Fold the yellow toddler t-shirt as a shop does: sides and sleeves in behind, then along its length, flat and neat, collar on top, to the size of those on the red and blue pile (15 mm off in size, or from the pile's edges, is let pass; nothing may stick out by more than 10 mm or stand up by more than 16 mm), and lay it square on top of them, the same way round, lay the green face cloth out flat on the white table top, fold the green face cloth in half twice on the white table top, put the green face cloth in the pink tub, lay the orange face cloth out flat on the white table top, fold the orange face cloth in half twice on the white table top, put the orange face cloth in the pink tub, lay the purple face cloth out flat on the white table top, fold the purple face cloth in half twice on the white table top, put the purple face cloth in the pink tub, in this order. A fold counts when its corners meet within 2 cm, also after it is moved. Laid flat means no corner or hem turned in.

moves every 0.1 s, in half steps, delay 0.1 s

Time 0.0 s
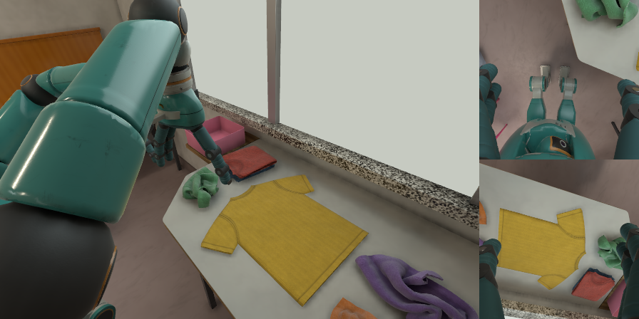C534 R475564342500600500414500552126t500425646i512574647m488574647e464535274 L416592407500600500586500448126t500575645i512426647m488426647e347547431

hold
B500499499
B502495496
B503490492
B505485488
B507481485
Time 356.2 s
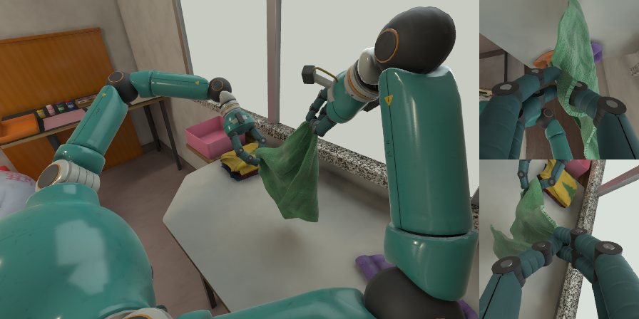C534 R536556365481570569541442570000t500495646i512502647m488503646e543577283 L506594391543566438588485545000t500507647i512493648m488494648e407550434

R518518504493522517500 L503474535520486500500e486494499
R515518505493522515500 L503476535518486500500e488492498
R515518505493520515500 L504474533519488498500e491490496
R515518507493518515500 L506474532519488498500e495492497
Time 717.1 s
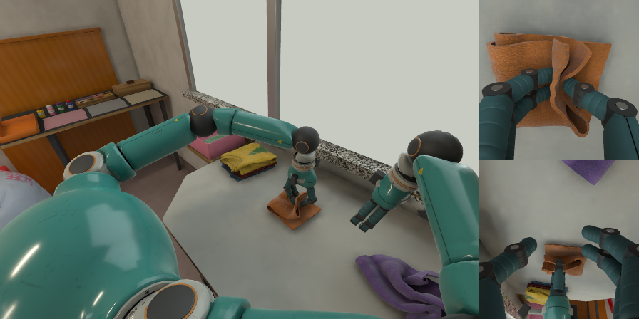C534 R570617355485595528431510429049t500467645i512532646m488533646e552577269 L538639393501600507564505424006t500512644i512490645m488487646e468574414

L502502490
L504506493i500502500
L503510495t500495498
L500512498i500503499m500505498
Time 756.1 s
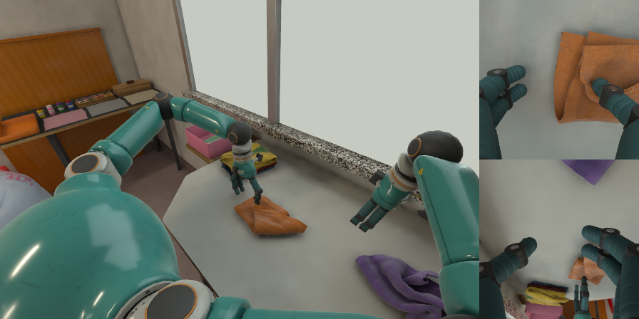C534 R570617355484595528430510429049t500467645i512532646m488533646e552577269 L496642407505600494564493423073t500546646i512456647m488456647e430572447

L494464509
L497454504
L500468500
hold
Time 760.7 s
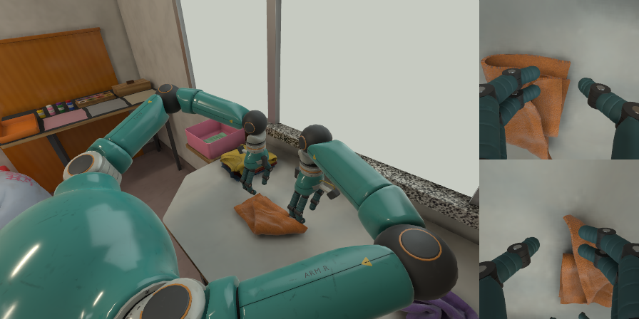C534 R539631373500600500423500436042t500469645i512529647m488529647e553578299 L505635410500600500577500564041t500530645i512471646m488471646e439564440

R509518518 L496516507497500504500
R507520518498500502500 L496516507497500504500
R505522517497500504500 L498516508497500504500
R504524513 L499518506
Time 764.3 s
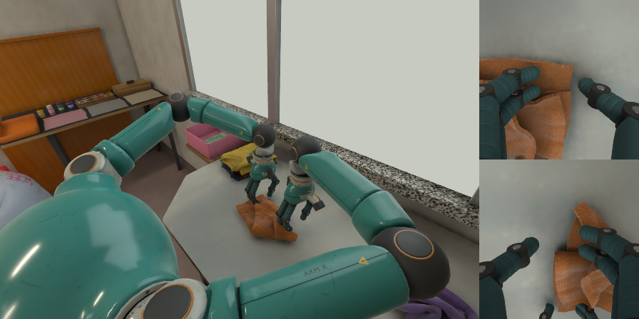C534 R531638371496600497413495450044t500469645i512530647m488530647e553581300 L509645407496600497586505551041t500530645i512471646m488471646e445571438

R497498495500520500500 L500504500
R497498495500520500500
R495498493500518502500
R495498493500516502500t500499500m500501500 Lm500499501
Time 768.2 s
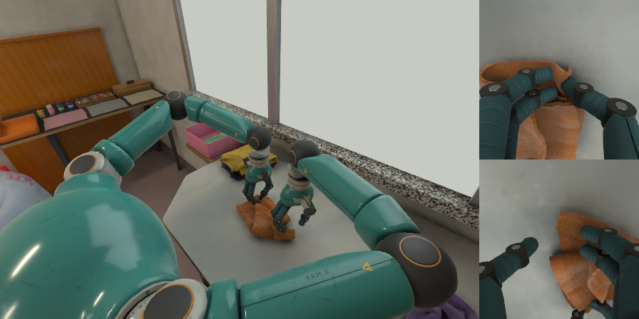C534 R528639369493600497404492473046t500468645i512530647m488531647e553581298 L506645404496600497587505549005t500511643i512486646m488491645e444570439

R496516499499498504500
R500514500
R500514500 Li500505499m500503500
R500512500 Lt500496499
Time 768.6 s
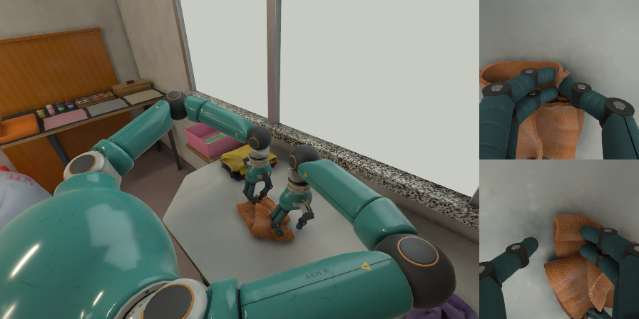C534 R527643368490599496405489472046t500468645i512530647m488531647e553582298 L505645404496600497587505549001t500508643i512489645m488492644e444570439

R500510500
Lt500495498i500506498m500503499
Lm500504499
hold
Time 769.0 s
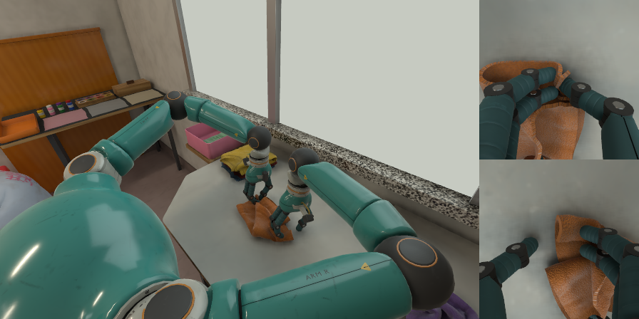C534 R527644368489599496405489472046t500468645i512530647m488531647e554583298 L505645404496600497587505549000t500508643i512490646m488492645e444570439

Rm500499500
Rt500503500i500498500m500497500
R498502500
R496502499i500497500m500497500
R494502499i500499500
R494500499t500505499i500496499m500496499
R495500497t500505500i500495500m500495500
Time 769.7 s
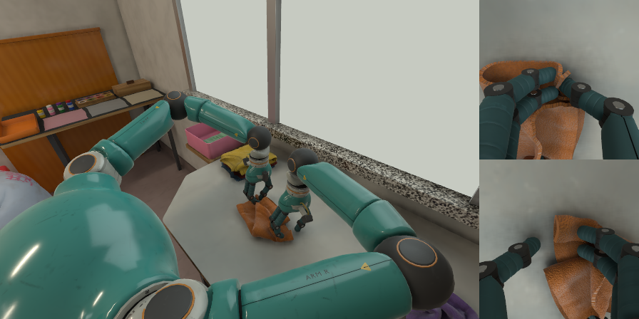C534 R526645368489599496405489472040t500471645i512527646m488528647e554583298 L505645404496600497587505549000t500508643i512490646m488492645e444570439

R495500497m500495500
R494502499t500504501i500497501m500496501
R494502499t500504500i500496500m500495500
R492502498t500505500i500496500m500495500
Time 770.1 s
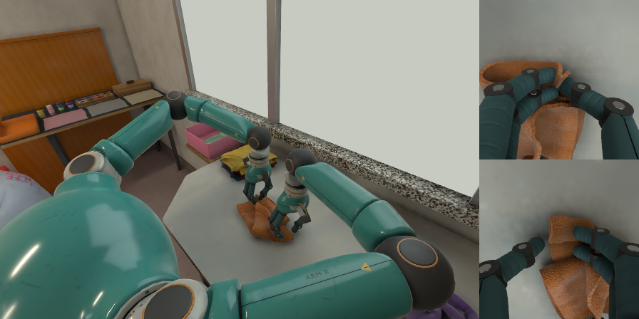C534 R525644368490599496405489472030t500476645i512522646m488523647e554583298 L505645404496600497587505549000t500508643i512490646m488492645e444570439

R492500498t500505500i500496501m500494500
R494500499t500505500i500497501m500495500
R496502499t500505500i500497501m500495500
R496502499t500503499i500499500m500498499
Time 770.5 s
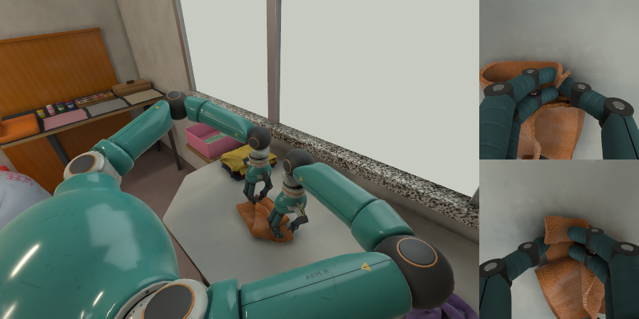C534 R523644367490599496405489472018t500481646i512516646m488517647e553583298 L505645404496600497587505549000t500508643i512490646m488492645e444570439

Rt500506498i500496499m500495499
Rt500509497i500493498m500492498
Rt500509497m500493498
Rm500495498
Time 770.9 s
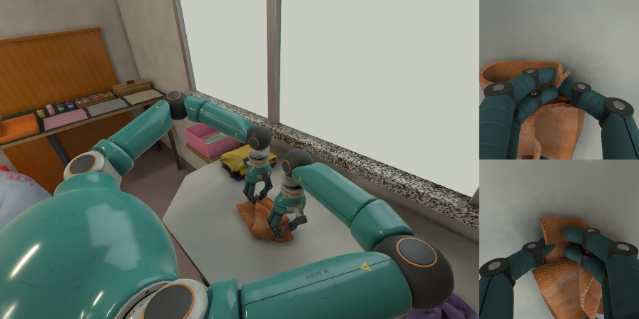C534 R522644367489599496405489472007t500488644i512512646m488511646e553583298 L505645404496600497587505549000t500508643i512490646m488492645e444570439

Rt500504499i500496499m500496499
hold
Rt500503499i500496499
Rm500498500
Rt500503499
Ri500496499
hold
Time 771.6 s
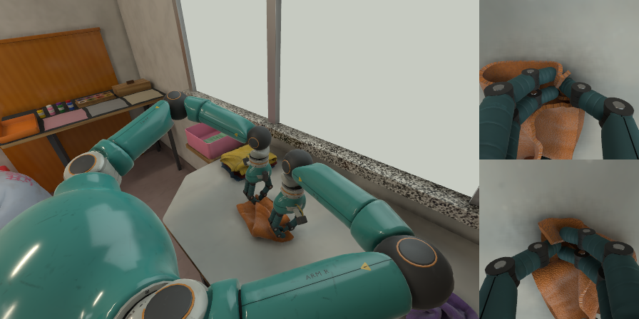C534 R522644367490599496405489472000t500494643i512508646m488504645e553583298 L505645404496600497587505549000t500508643i512490646m488492645e444570439

Rt500504499i500495499m500498500
hold
Rm500498499
R500498498500494498500t500505498i500494498m500497499 L500498502500498500500
R502492498500486498500 L500494502
R502490498502482498500 L500490502500498498500
R502488500502480498500 L500486502500496498500t500494498
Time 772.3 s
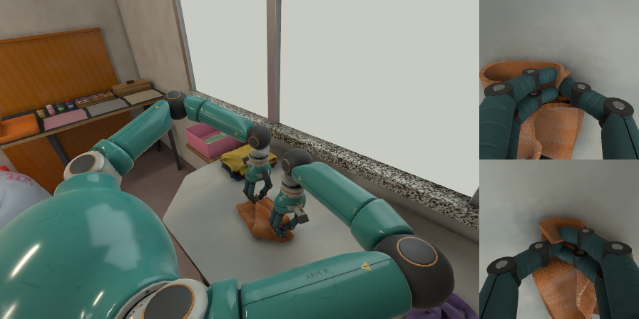C534 R523643367491599496407490465000t500494643i512508646m488503645e553583298 L505644405496600497586505550000t500508643i512490646m488492645e444569439

R502486498502478498500 L500484502
R502486498502476498500 L500486502500498500500
R504484499502474498500 L500486502500496500500i500506498
R504484501501472496500 L500484502
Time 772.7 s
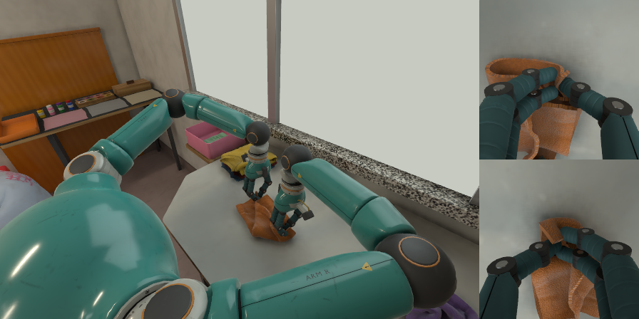C534 R523641367492600496414492450000t500494643i512508646m488503645e553582298 L505641405496600497585505552000t500508644i512490646m488492646e442568439

R504484501501472496500 L500482502502496498500m500505498
R504482499502470498500 L502480502502496498500
R507482497502470498500 L502480502500496498500
R507482497502468498500 L502480502500496498500
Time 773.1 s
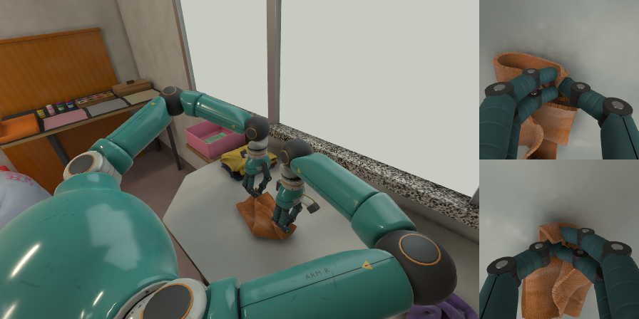C534 R525637367495600496427494432000t500494643i512508646m488503645e553580298 L505637405497600498584503555000t500508644i512490646m488492646e442566439

R506480499502468498500 L500480502
R508480500502468498500i500494498 L502480500500498500500
R508480500502466500500 L502480500502496498500
R508480500502466500500 L502480502
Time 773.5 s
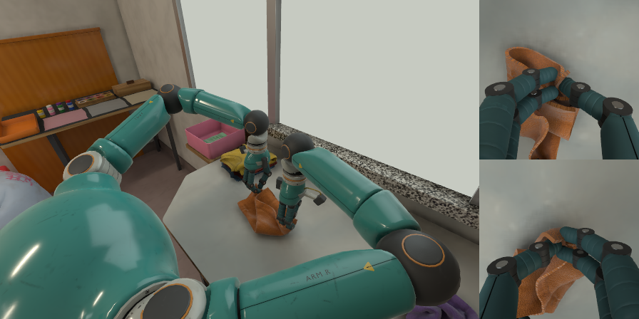C534 R526632366497600497446495416000t500494643i512508646m488503645e553579298 L506633406498600498582502557000t500508644i512490646m488492646e441564439

R510480500502466500500e498486498 L502480502502498498500
R510480500502466498500 L502480502500498498500i500506498
R510480500502466498500 L502478502500496498500
R510480500500466500500 L502480502502496498500
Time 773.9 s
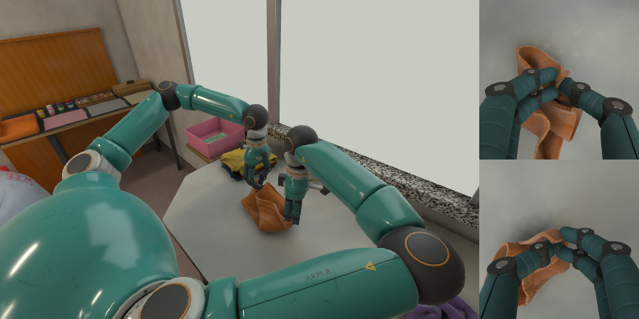C534 R528628366498600497469497405000t500494643i512508646m488503645e553576297 L506628406500600499581500558000t500508644i512491646m488492646e440561438

R512478500500466500500 L504478503
R510480500502466498500 L504480503500498498500
R512482500502466498500 L504480503500496498500
R512480500502468500500 L502480502
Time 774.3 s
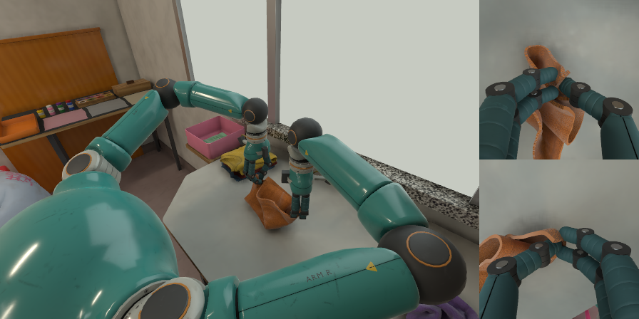C534 R531623367499600497495497400000t500494643i512508646m488503645e553576297 L507624407501600500580499560000t500508644i512491646m488492645e439559438

R512480500502470500500 L502482500502498498500
R512482500502470498500 L504482503502498498500
R510484500502470498500 L504482503502498498500t500494497
R510484500502472500500 L502484502500498498500
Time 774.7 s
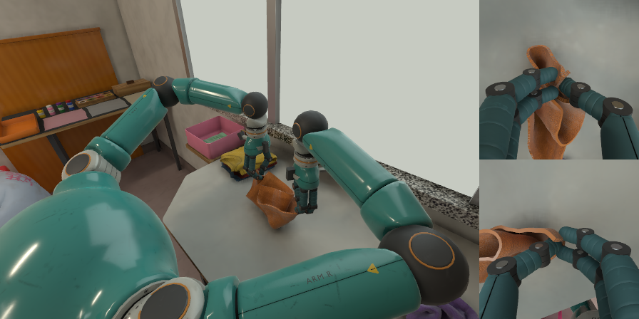C534 R533619367499600498518499402000t500494643i512508646m488503645e553575296 L507620407502600502579497562000t500508644i512491646m488492645e439557437

R510484500500474500500 L502484500500498498500
R510486502500476500500 L504484503
R510486502502478500500 L504486503502498498500
R510488500502480498500 L502488500
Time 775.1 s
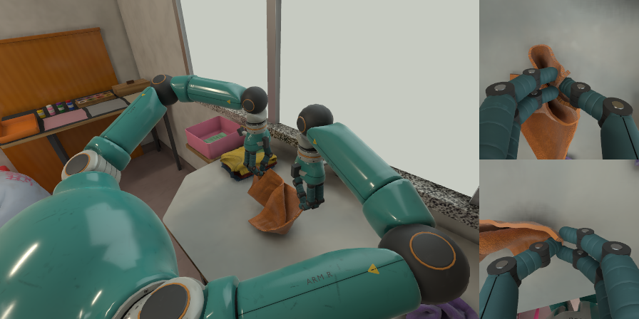C534 R536616367499600499537499407000t500494643i512508646m488503645e553574296 L508616408503600502578496563000t500508644i512491646m488492645e438556437

R508488500500482498500 L502490500
R508490502500484500500 L502490502500498500500
hold
R500500500500496500500
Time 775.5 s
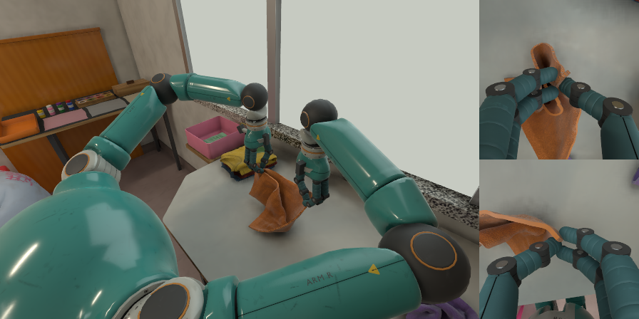C534 R537614367500600499549500413000t500494643i512508646m488503645e553574296 L508614408504600503577495564000t500508644i512491646m488492645e438555436

hold
R500500500
hold
hold
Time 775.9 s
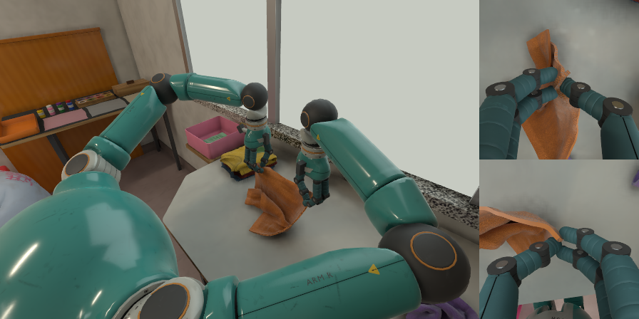C534 R537614367500600499550499413000t500494643i512508646m488503645e553574296 L508614408504600503577495564000t500508644i512491646m488492645e438555436

hold
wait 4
R502494500502498498500 L502494500500500498500
R504490501502494498500 L504488501
R506486501500490498500 L504484501
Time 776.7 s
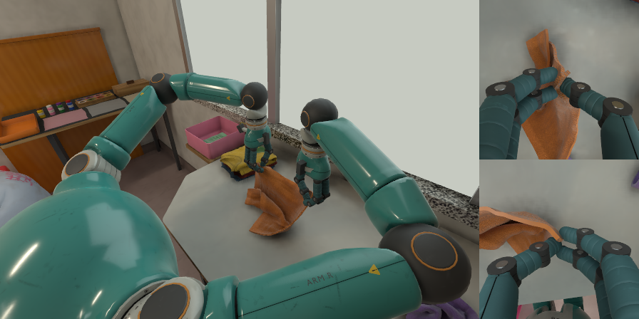C534 R538613367500600500551500414000t500494643i512508646m488503645e553574296 L509613408505600503577494564000t500508644i512491646m488492645e438554436

R506484501500490498500 L506484501502500498500
R508484502503490496500e497484495 L507484504
R508482500503488496500e495476493 L507482504502500498500
R510480502501488496500e495478495 L505480503502500498500
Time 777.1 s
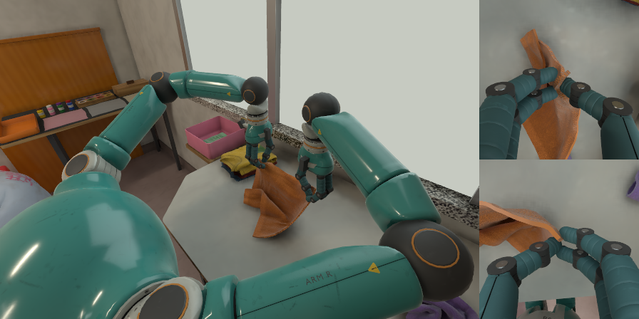C534 R539610367502600501557500418000t500494643i512508646m488503645e552571296 L510610409505600504577493564000t500508644i512491646m488492645e438553435

R509478504503488496500e495480497 L507478504503500496500e497486493
R512480502503486496500 L509480506e500486492
R512478502503484495500 L509478504501500496500
R513478505503484495500 L509480504503500496500
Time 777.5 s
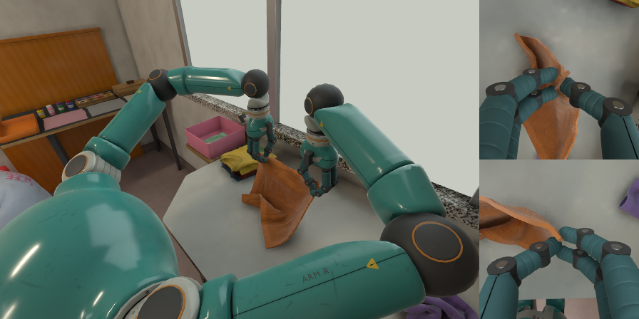C534 R542605368505600503565499424000t500494643i512508646m488503645e551567295 L512605410507600506576491564000t500508644i512491646m488492645e438551434

R513476505501484494500 L511478506
R515478505501484496500 L511478506502500498500
R515478505503484496500e495482497 L511478506503500496500
R515476507503484495500e491470494 L513478509503500496500
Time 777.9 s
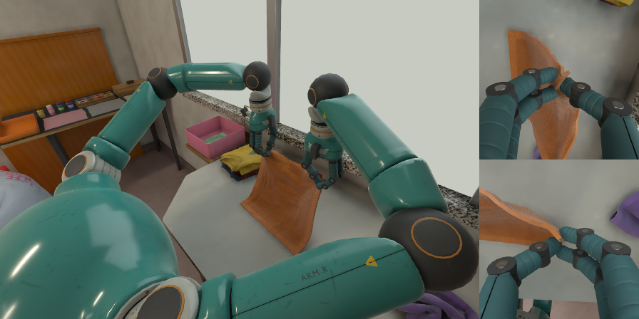C534 R545600369508600505574498433000t500494643i512508646m488503645e551566295 L514600411509599508576488564000t500508644i512491646m488493645e439549432

R517474505503484495500 L513478509503500496500
R517476507503484495500 L513478507503500496500
R519478508503486495500 L515480507503500495500
R519476508503488495500 L515480509505500495500
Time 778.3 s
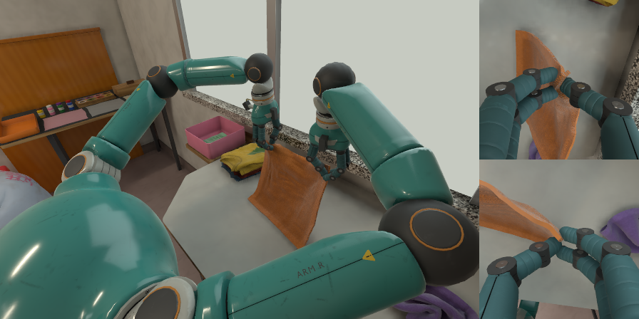C534 R549595371511599508582496442000t500494643i512508646m488503645e549561295 L517595413512599510576485563000t500508644i512491646m488493645e440548431

R519476508502488492500 L514482511505500497500
R518478510502488492500 L515482509503500496500
R520480510501488494500 L515482509503500495500
R520480510501488494500 L515482509
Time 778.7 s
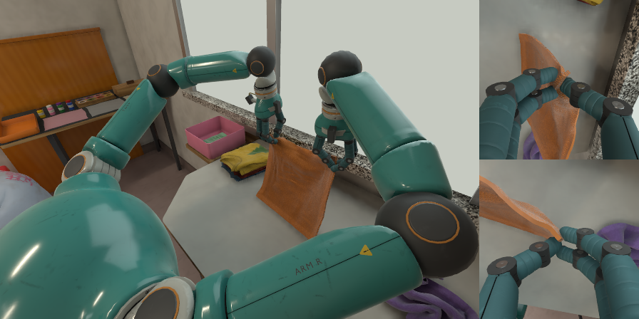C534 R553590373515598511586493450000t500494643i512508646m488503645e548560296 L520591415515598512575480563000t500508644i512491646m488493645e441547429

R520480510501488494500 L516484511503500496500
R520480510503488495500 L515486509503500496500
R518482510503490495500 L515486509503500495500
R518482510501490494500 L515486509503500496500
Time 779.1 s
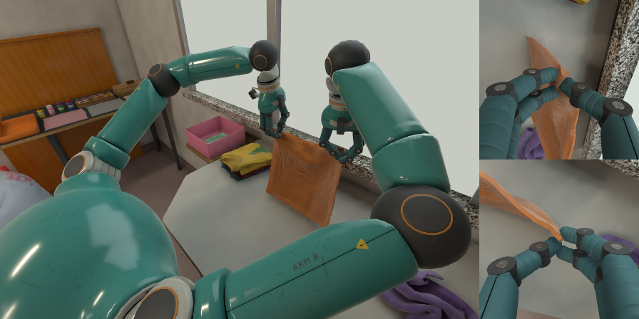C534 R558585375517598514590490458000t500494643i512508646m488503645e548559298 L523588418518597514575477562000t500508644i512491646m488493645e443546428

R518484510501490494500 L513486509503500496500
R516486509501492494500 L513490509503500496500
R516488509501494496500 L513490509503500496500
R515488509501494496500t500505498 L511492508502500498500i500506498
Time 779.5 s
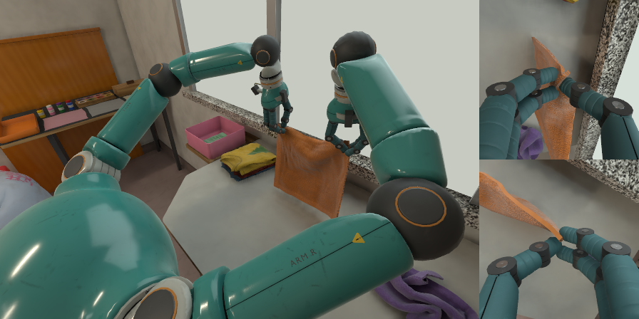C534 R561582377520597516592487464000t500494643i512508646m488503645e547557300 L526585420520597516574474562000t500508644i512491646m488493645e444545426

R513490507503494496500 L509492506502500498500
R507494504
hold
Ri500493497
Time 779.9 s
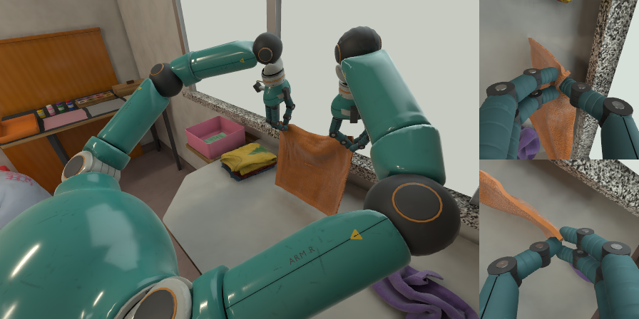C534 R564580379521596517593486467000t500494643i512508646m488503645e546557301 L528584421521596518574472561000t500508644i512491646m488493645e445545425

hold
hold
hold
hold
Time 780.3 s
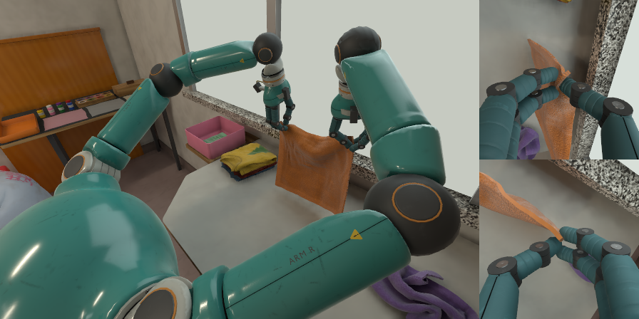C534 R564580379521596517593485467000t500494643i512508646m488503645e546557301 L528584421521596518574472561000t500508644i512491646m488493645e445545425

hold
hold
hold
hold
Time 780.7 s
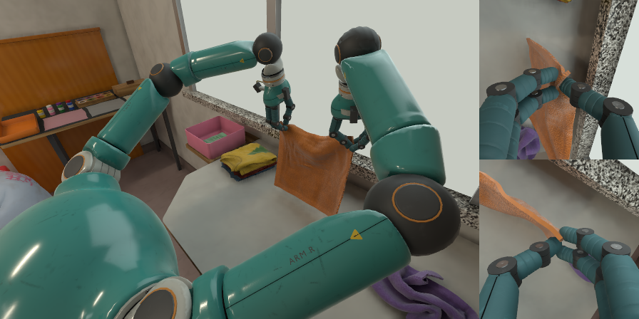C534 R564580379521596517593485467000t500494643i512508646m488503645e546557301 L528584421521596518574472561000t500508644i512491646m488493645e445545425

hold
hold
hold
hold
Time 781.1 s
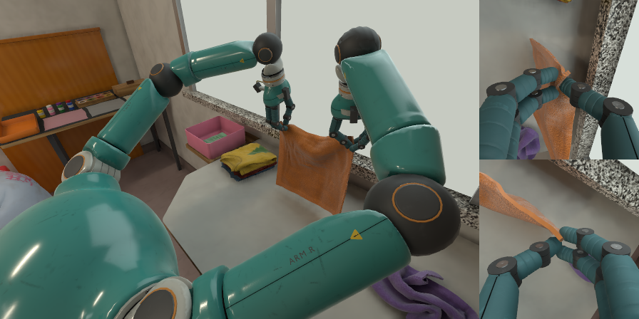C534 R564580379521596517593485467000t500494643i512508646m488503645e546557301 L528584421521596518574472561000t500508644i512491646m488493645e445545425

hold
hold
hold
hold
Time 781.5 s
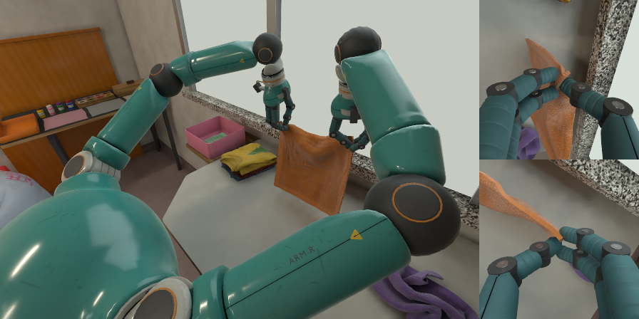C534 R564580379521596517593485467000t500494643i512508646m488503645e546557301 L528584421521596518574472561000t500508644i512491646m488493645e445545425

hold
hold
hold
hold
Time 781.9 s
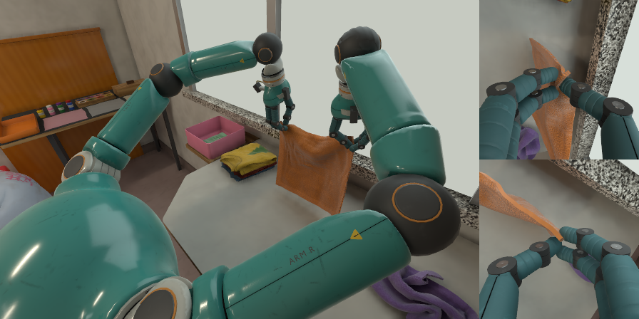C534 R564580379521596517593485467000t500494643i512508646m488503645e546557301 L528584421521596518574472561000t500508644i512491646m488493645e445545425

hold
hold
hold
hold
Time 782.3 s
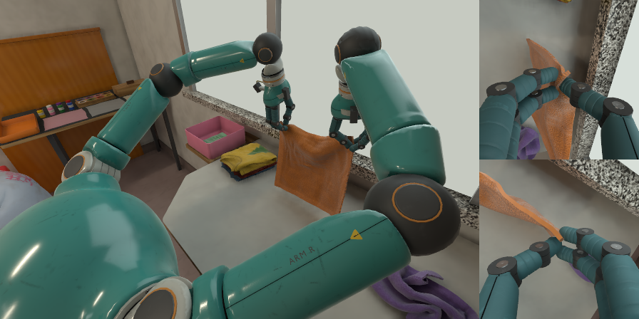C534 R564580379521596517593485467000t500494643i512508646m488503645e546557301 L528584421521596518574472561000t500508644i512491646m488493645e445545425

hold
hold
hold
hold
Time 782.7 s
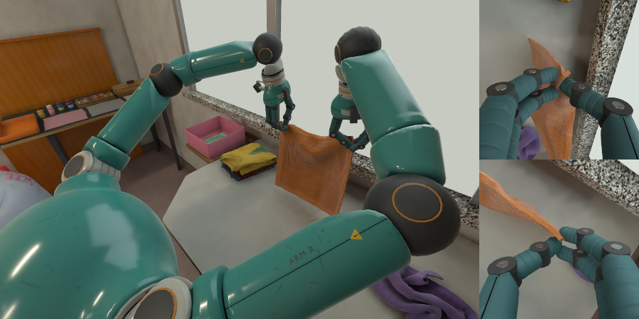C534 R564580379521596517593485467000t500494643i512508646m488503645e546557301 L528584421521596518574472561000t500508644i512491646m488493645e445545425

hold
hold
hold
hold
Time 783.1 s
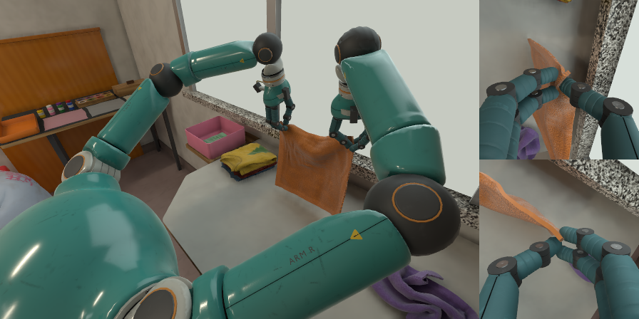C534 R564580379521596517593485467000t500494643i512508646m488503645e546557301 L528584421521596518574472561000t500508644i512491646m488493645e445545425

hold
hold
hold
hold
R511502504500498500500 L511502506
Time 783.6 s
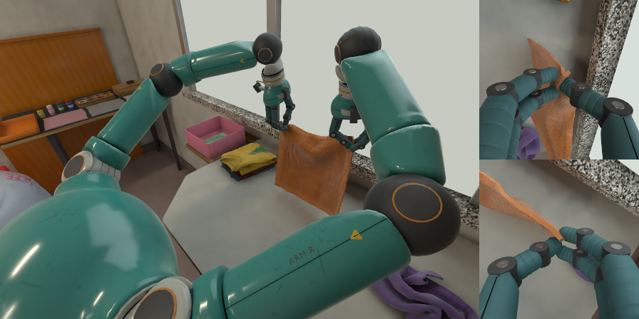C534 R564580379521596517593485467000t500494643i512508646m488503645e546557301 L528584421521596518574472561000t500508644i512491646m488493645e445545425

R523504509500498498500 L522506513500500498500
R528510512500498498500m500497499 L526510513
R525510509500498498500 L522510513502500498500
R521512506501498496500 L518512510503500496500
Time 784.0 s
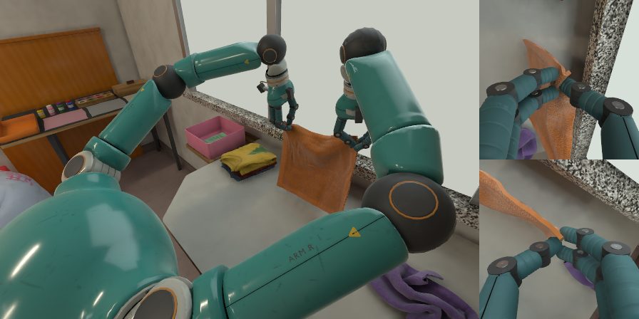C534 R567581380522596518593485468000t500494643i512508646m488503645e546557303 L532585423522596518574472561000t500508644i512491646m488493645e447547424

R515514505503498496500 L513514507503500496500
R510516502503498496500 L507518504503500496500
R502518498503498496500 L502520500503500496500
R493522493503498495500 L493524495503500496500
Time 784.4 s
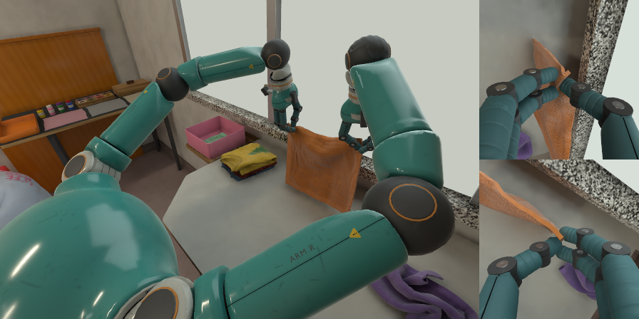C534 R571584381524595519594483469000t500494643i512508646m488503645e547559302 L535588424524595520573469561000t500508644i512492646m488493645e449548424

R486522489503500495500 L486526489503500496500
R479518484 L481520484503500496500
R475514481 L475512481
R470510476 L470508476
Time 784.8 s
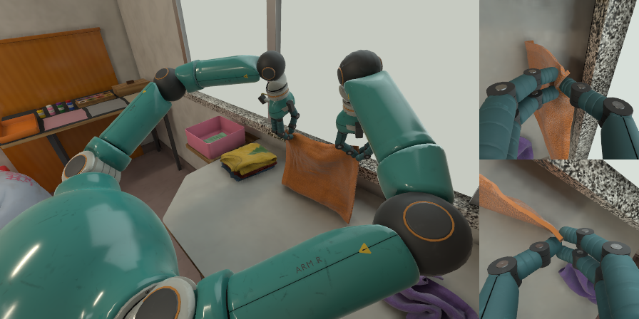C534 R568589379527594521593481469000t500494643i512508646m488503645e549562297 L532593422526594522572466560000t500508644i512492646m488493645e445549427

R467508473 L469508473e478486508
R467510473 L468512475
R469516473500500502500e502498472 L468516475498500502500
R472522476497500504500 L472520478497500504500
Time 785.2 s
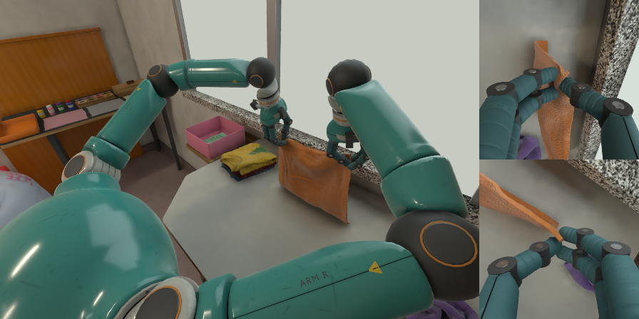C534 R562591373527594521593481469000t500494643i512508646m488503645e550562291 L526595417527594522572465560000t500508644i512492646m488493645e441547430

R472524476497500504500 L474524478
R472530476497500504500 L475528481497500504500
R474532478497500504500 L475530481497500504500
R474532478497500504500 L475532481497500504500
